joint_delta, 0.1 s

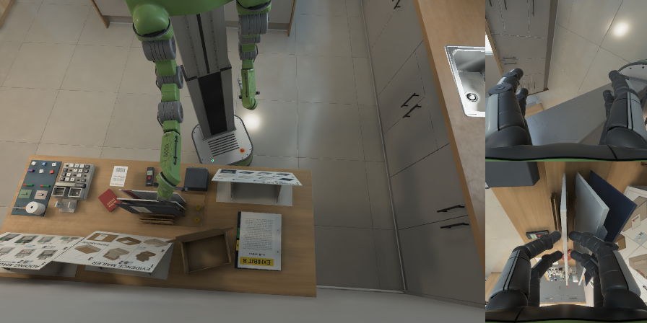R joints 15 8 63 29 25 -128 50, 531 -406 1002, -14 -31 -94, 92 -40 0, 11, tips 19 -15 147, 18 12 146, -18 14 147, -18 -14 146. L joints -13 -32 2 69 42 -115 -135, -102 225 698, -81 13 -57, 57 -2 -82, 126, tips 19 74 147, 18 -74 146, -18 -74 147, -18 74 147. Torso joints 823. Base. Camera 948 -166 2199, -34 13 -93, 34 94 0

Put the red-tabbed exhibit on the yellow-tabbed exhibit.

R505502481503487523486503t500500500i500503501m500500500r500500500 L493500501500506498505500t500500500i500500500m500500500r500500500 B500500500
